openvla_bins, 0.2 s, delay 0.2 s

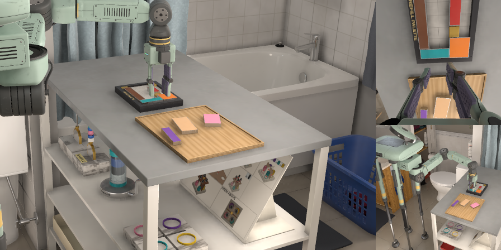R -90 -110 1952, -4 92 40, 90 -14 41, 36. Base. Camera 745, 4 -92 -39

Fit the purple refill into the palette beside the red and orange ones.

134 143 94 128 131 130 76 128 128 128
